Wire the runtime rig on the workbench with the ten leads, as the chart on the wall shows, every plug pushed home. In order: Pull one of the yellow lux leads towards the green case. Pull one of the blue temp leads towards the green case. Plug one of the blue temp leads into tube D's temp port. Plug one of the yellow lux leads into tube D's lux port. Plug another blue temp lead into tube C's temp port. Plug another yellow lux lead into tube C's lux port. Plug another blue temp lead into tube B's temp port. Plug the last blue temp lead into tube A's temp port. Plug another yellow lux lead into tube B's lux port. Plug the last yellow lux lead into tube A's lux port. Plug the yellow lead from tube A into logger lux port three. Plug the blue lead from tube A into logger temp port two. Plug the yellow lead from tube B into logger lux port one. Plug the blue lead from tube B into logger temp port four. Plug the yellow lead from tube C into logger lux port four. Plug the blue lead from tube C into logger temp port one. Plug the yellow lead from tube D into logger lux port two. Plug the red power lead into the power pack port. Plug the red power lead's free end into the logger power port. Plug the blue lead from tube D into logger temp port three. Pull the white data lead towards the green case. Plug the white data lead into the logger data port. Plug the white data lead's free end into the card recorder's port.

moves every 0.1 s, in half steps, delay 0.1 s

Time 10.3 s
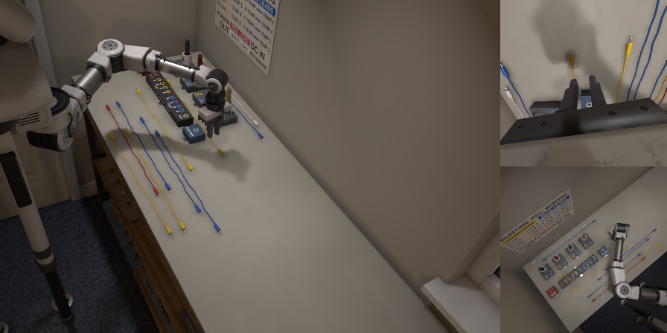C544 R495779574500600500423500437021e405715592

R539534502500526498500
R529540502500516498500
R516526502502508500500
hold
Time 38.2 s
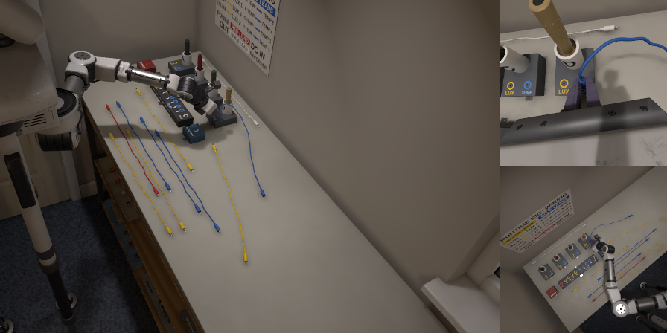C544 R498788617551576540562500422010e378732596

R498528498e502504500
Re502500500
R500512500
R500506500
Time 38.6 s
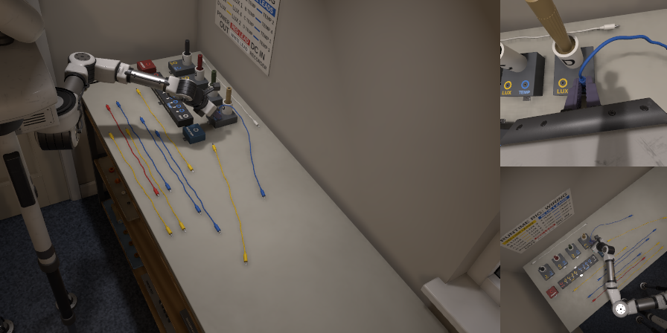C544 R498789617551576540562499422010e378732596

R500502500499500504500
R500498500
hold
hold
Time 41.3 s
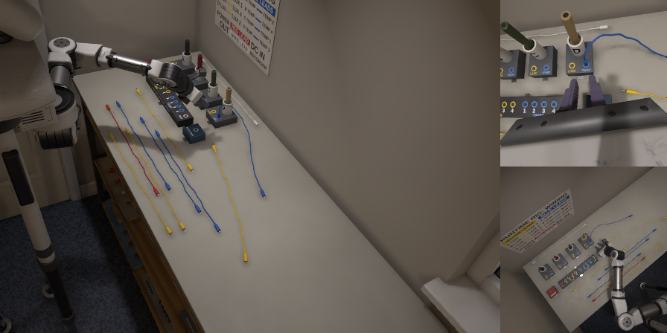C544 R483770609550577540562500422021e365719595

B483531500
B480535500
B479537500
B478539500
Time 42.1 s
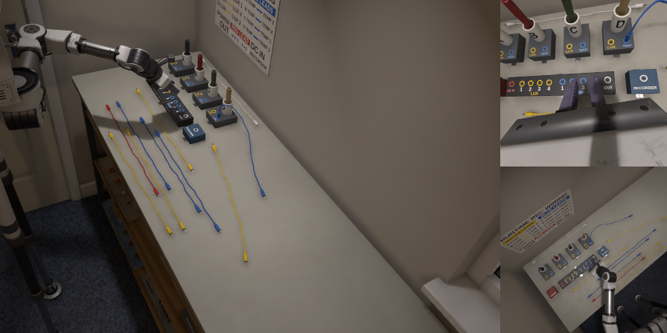C544 R453770628550577540562500422021e335719613

B486525500
B489519500
B493512500
hold
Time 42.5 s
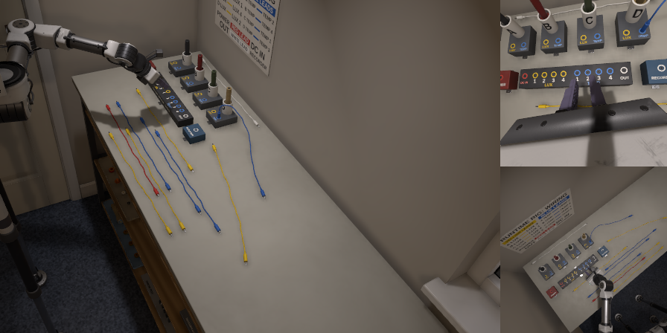C544 R443770634550577540562500422021e324719620

hold
hold
hold
hold
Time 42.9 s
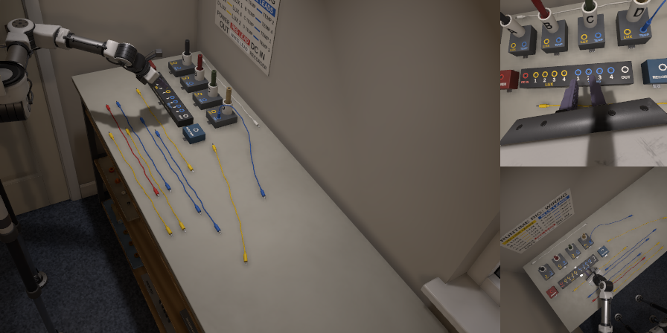C544 R443770634550577540562500422021e323719621

R515502481495510507500
R531504463492520511500
R536504456488524516500
R532504457489528520500
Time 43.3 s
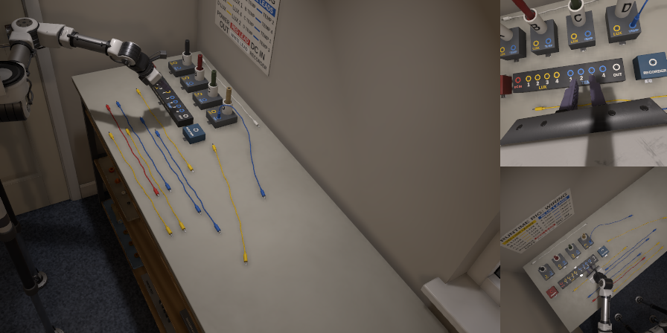C544 R447770629549581532555500416021e327719621

R530502461489530520500e549480503
R529502463489528520500
R529502465491528522500
R527504467493530523500
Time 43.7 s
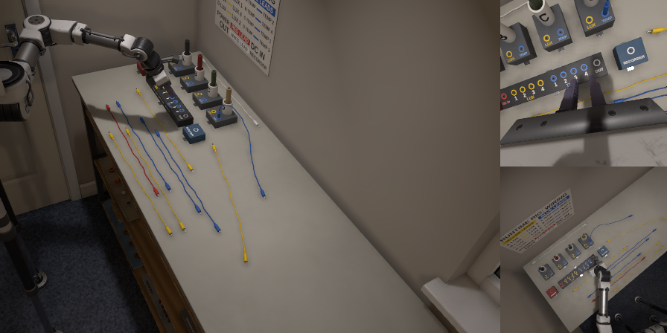C544 R453771620540590515535500407021e338715622

R526504470493530523500
R524502470495528523500
R524502472497528523500
R524502472497528523500
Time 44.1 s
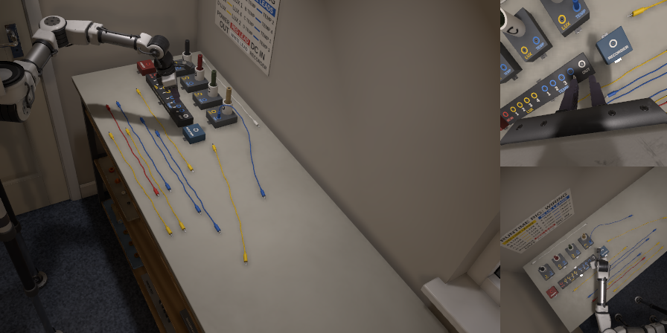C544 R458771613526597504514500401021e351714621

R524502474497528523500
R522504474499528522500e568488481
R522504474501528522500
R522502474504528524500
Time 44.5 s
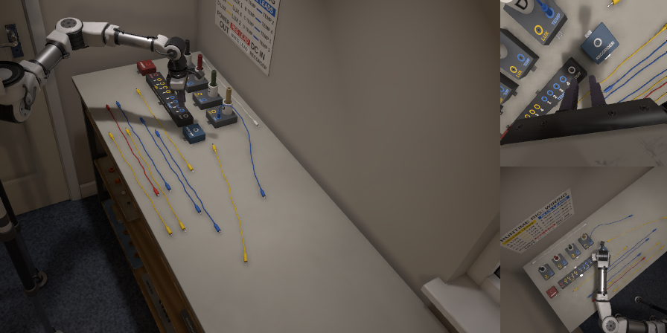C544 R464772608509600499492500400021e366713618

R522504474506530523500
R524504474505530521500
R522504474507528521500
R522504474508528523500
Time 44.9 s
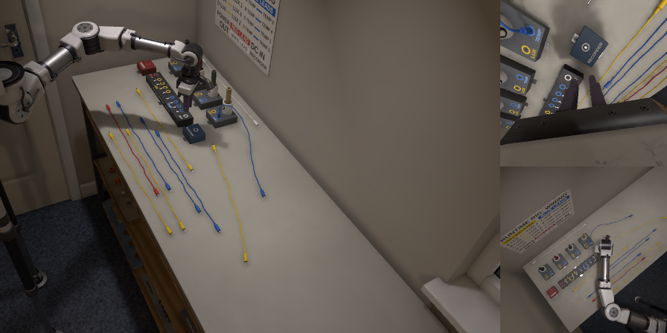C544 R469773602492600502470500405021e381712612

R525504476510528523500
R525504476511528521500
R524504474513528518500e557490453
R524504472513530518500
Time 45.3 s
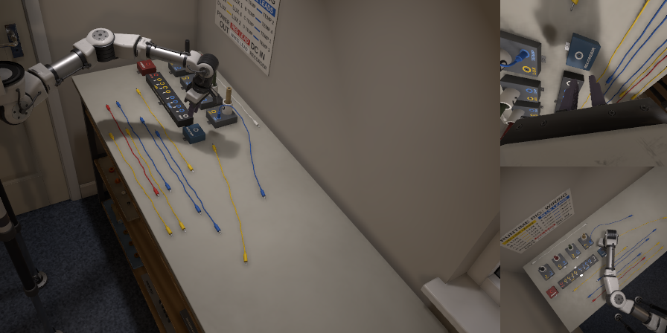C544 R474774597477596513450500413021e396712603

R526504472513530518500
R526508474515528518500
R526508472515528518500
R526506470517528518500
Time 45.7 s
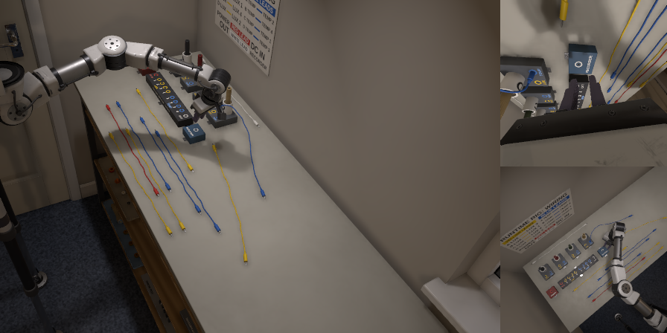C544 R479775591469590529433500426021e408712592

R528508469519530515500
R530510469518530513500
R530510469518528513500
R531512467520528513500
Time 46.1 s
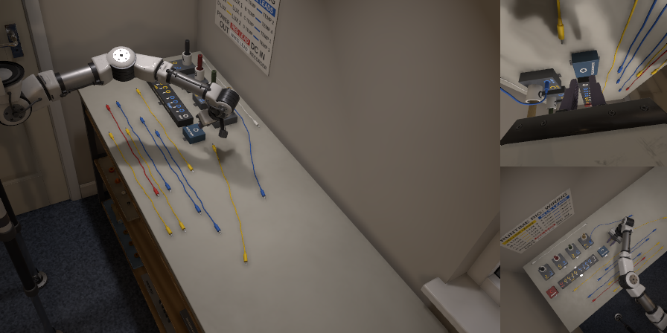C544 R485777584467582547418500443021e417714580

R533516463522530511500e531510441
R534520460522530509500e529508439
R538526458522528509500
R540534457519526507500
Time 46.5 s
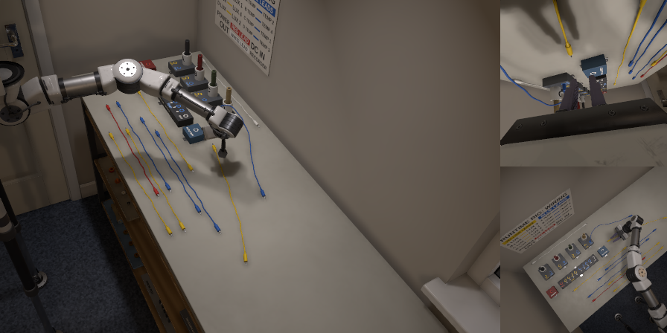C544 R493781576473570566408500462021e424717567

R532544469513518504500
R518546485
R507530495
hold
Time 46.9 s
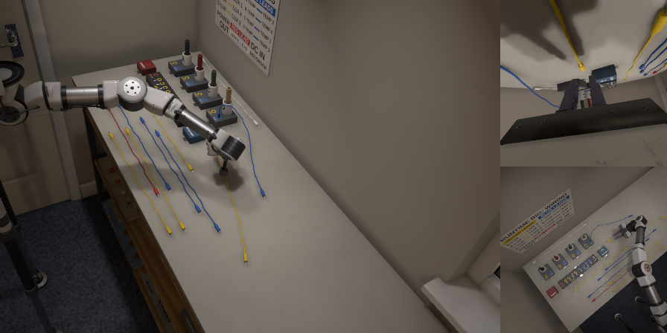C544 R498790570478564574404500471021e429725555

hold
R500500500
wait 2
R502500500
hold
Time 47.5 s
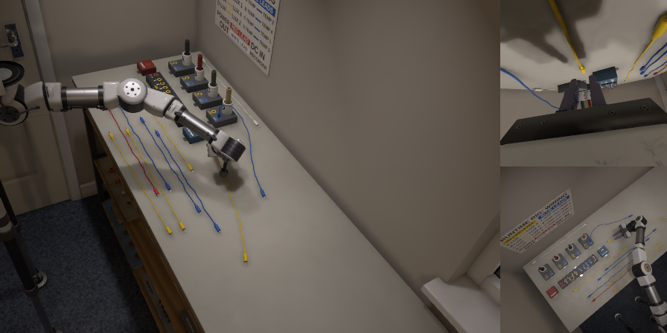C544 R498790570478564574404500472021e429726554

hold
hold
R493514523
R487528547
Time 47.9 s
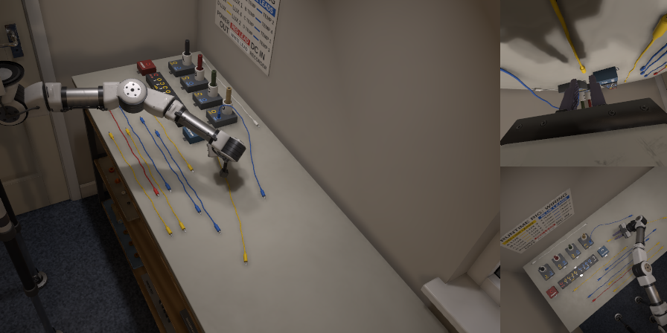C544 R498790570478564574404500472021e429726554

R487536549500498500500
R491532534
R495526519
R498518510
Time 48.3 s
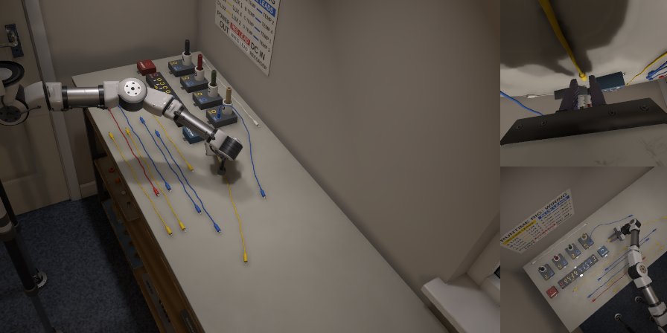C544 R496797579478564574404500471021e427729560

hold
hold
hold
R500502500498500500479
hold
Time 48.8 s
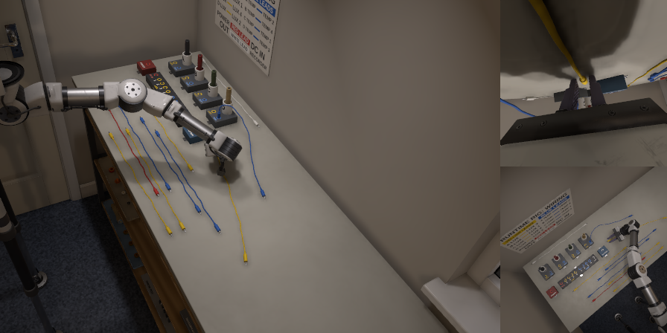C544 R496799580478564574404500471021e427731560

R500500500500500500500
hold
hold
R500502500
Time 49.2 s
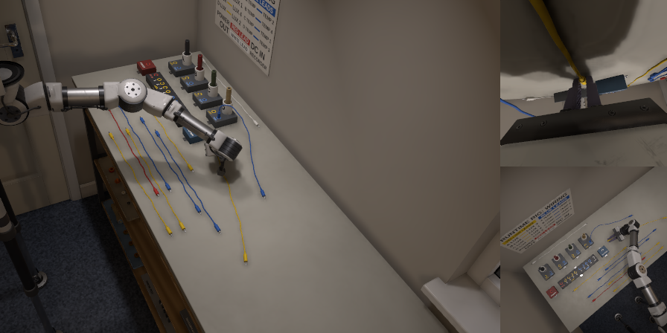C544 R496799580477564573404500471011e427731560

hold
hold
R498478500e497476507
R499454504496496499500
R497442509489486496500
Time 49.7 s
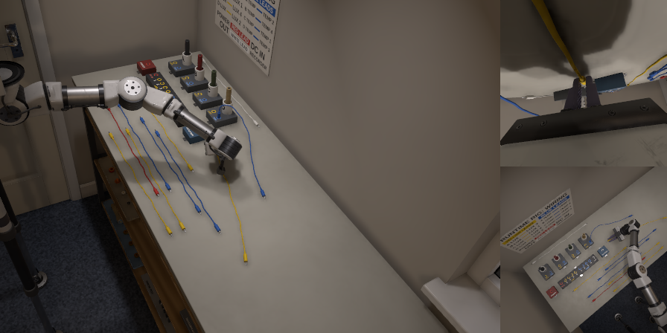C544 R496796580478564573404500471010e427729561

R496448513481476493500
R496456515476472490500
R496462517478470489500
R495466519480470489500
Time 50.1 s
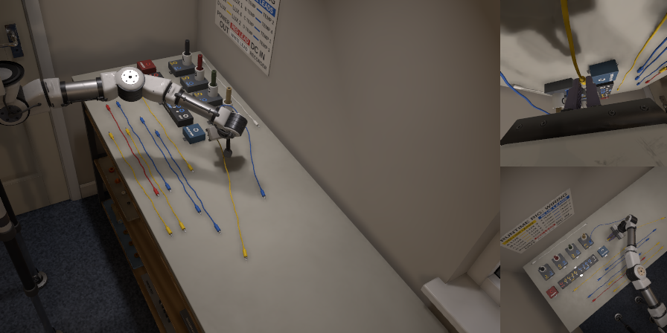C544 R495785583470576558411500454010e425723565

R495472517480470487500
R493474521479472485500
R493476521479472485500
R495480521481470483500
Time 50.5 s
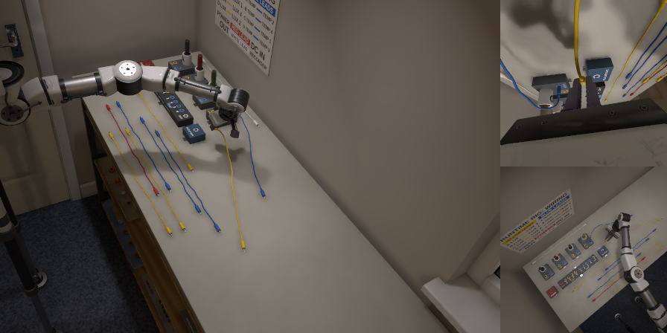C544 R494779587468586539423500436010e423720570

R495482521483470482500e476482538
R493484523483472480500
R495486523485472480500
R495488523485470480500
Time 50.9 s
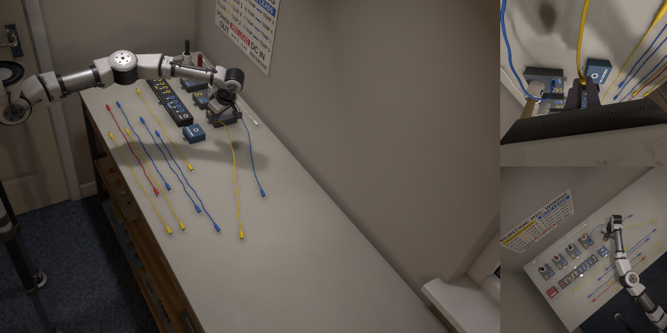C544 R493775592474594520439501420010e418717579

R495490523487472480500
R494490525486472478500
R494490525488472477500
R494494525490470477500e449492552
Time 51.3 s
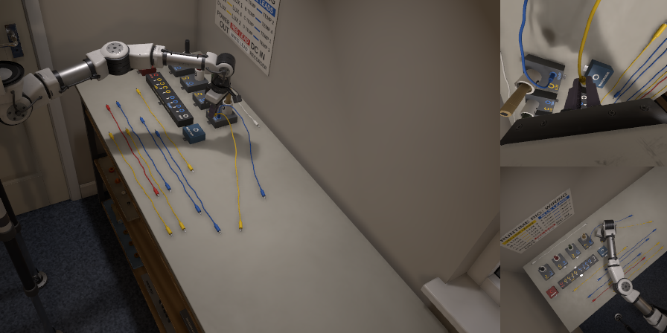C544 R492773597487599506458500409010e410716590

R495496523490470477500
R496494525492472475500
R496494525494472475500
R496496527496472476500
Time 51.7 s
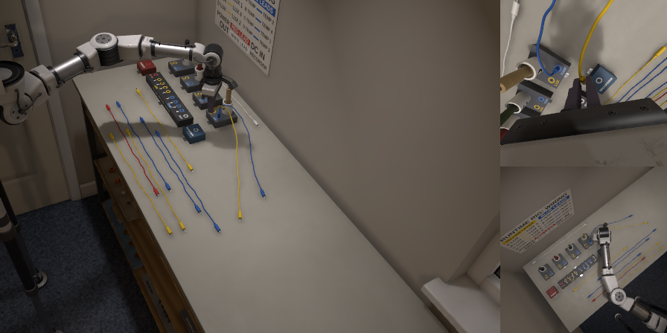C544 R491772602504600500479500402010e399715601

R496498525496472476500
R496500527498472474500e443502537
R496500527500470474500e444500533
R496498529500470476500e447498526
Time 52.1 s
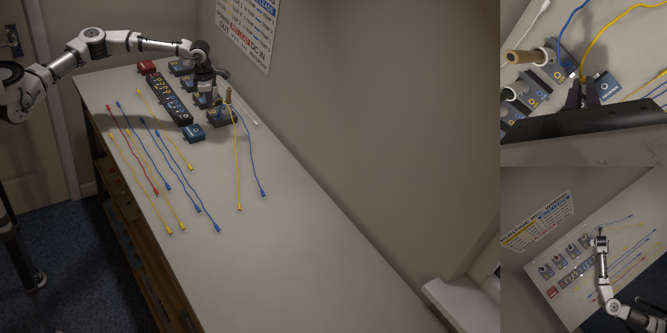C544 R490771608523597501501500400010e387716609

R496500529502472475500
R497500531504472475500
R497500533504472475500
R499504535507472477500
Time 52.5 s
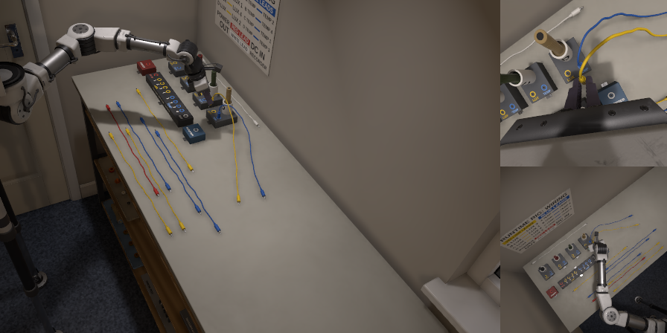C544 R489771615540591510523500403010e376716615

R502506536509472476500
R502510538510472476500
R504518540511472478500
R513534532507478483500e502518502
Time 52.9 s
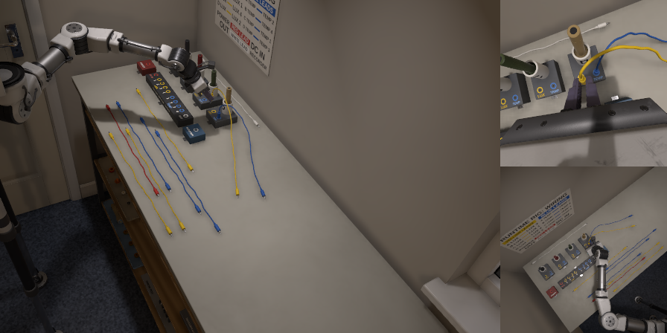C544 R489773623551582525543501410010e369717617

R518548524504486489500e514524498
R514544512503492493500
R507532503502498498500
R502516502
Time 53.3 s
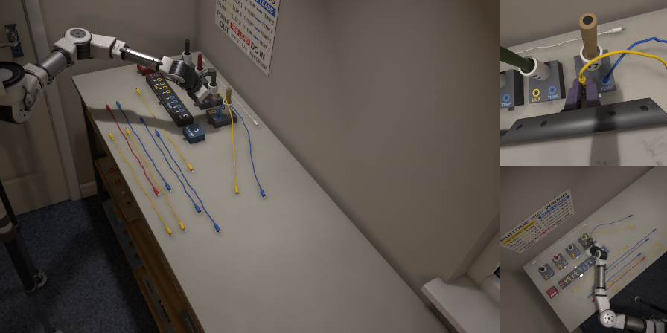C544 R492782627555577533552500414010e371722617

hold
hold
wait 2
R498506498
R498514498
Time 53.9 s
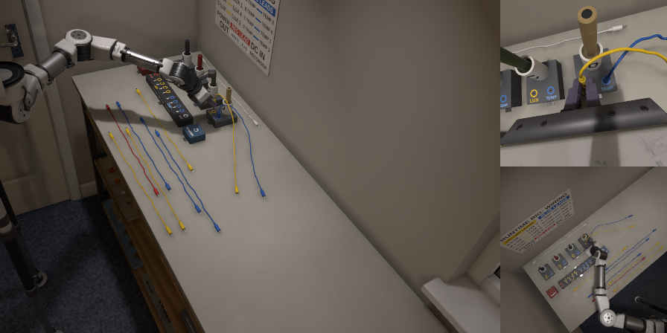C544 R493783627555577533551500414010e371723617

R498514498
R500510500
R500508500
R500508500
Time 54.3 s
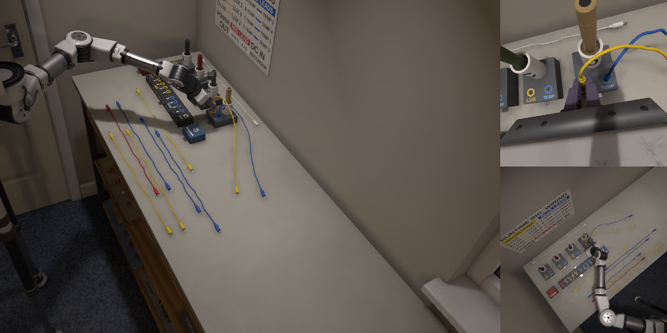C544 R492786627555577533551500414010e371725618

R500508500
R500508500
R498508500
hold
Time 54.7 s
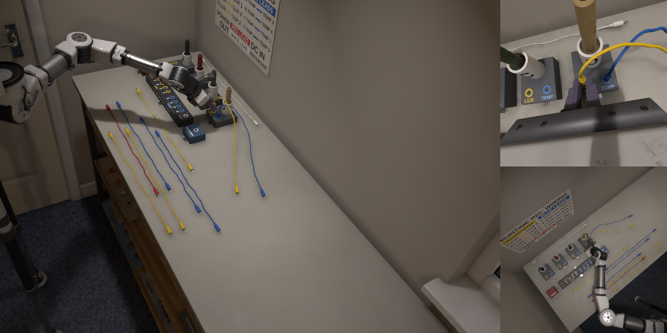C544 R492787627555577533551500414010e371726618

hold
R498514500498498502500
R498524498
R498530498496500503500
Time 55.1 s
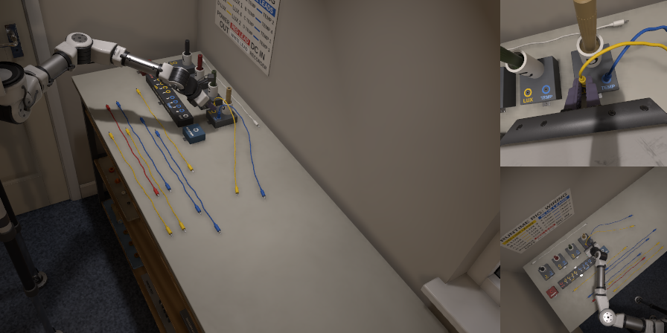C544 R492788627555577533552500414010e371726617

R496530499e504504501
hold
hold
R498514500
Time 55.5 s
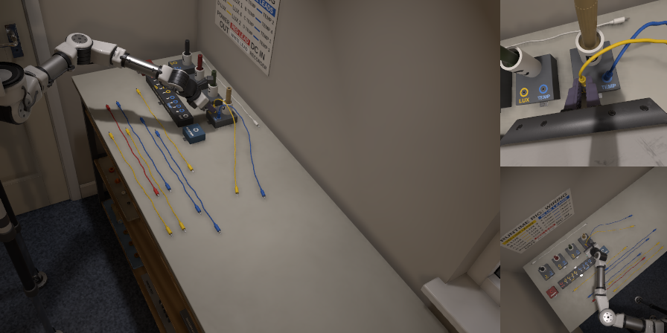C544 R492790627556576532551499414010e371727618

R498508500
R498502500
R498500500
hold
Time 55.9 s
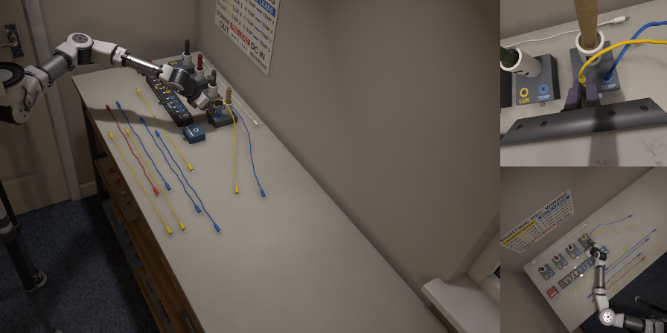C544 R492790627555577532551499414010e371727617

hold
R498498500500500502511
hold
hold
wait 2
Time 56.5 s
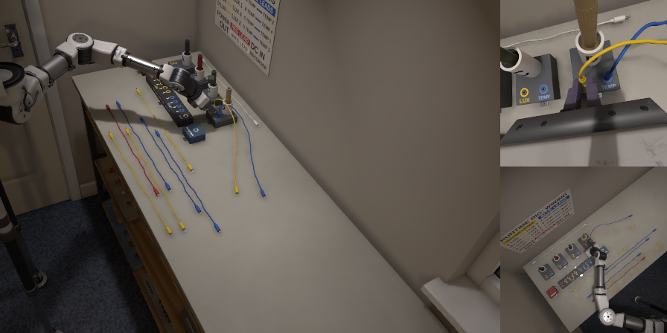C544 R492790627554578532551499414018e372726617

hold
hold
hold
R489484492
R473466484
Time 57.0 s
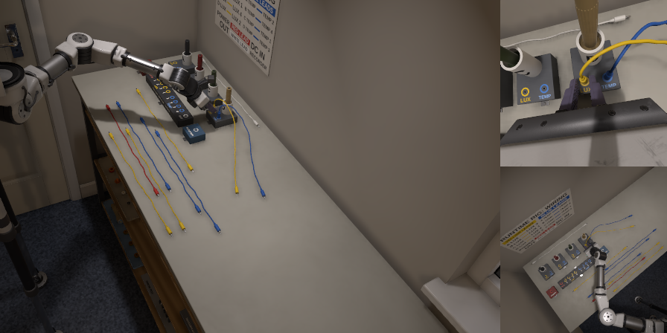C544 R492789627554578532551499414021e372726617

R462450477497506505500
R458446474494514511500
R460458476491520518500e474456504
R464472477489524522500e486464500
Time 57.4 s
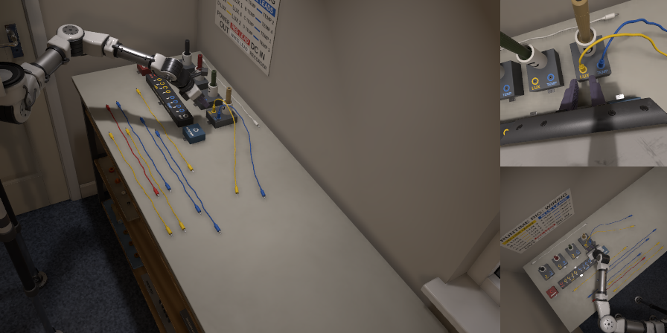C544 R484779622552581526546499411021e365720619

R468484477490526526500
R470494476490528526500
R474498476492528526500
R476502477494528525500
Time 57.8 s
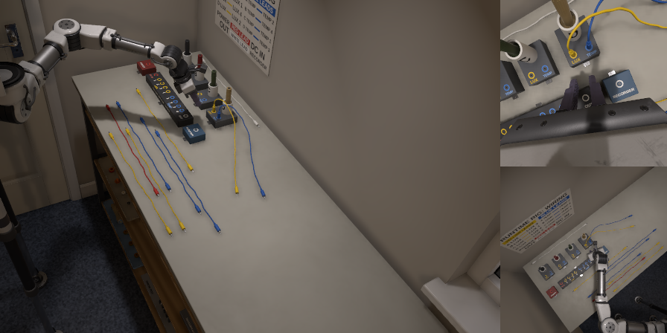C544 R477776617540591510527499404021e363715619

R478502477496526527500
R481502479496526527500
R481502479498526527500
R481504481498526527500e532486487
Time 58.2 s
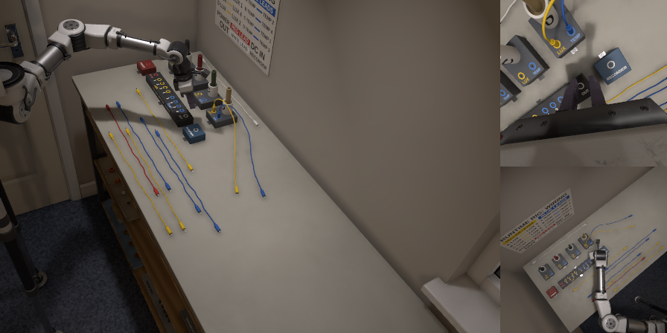C544 R472776612522598501507500400021e368714618

R481504481500526526500e534488487
R481502481502528526500e536494486
R483504480504528526500e538494484
R483504482504526526500e540492482
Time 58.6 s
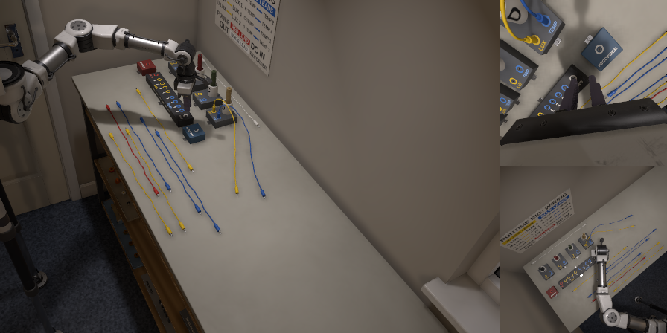C544 R468777608503600499487500401021e375712615

R483504480506526527500e537492480
R483502480508526525500e539492480
R485504480508526525500e537490478
R485504482510526525500
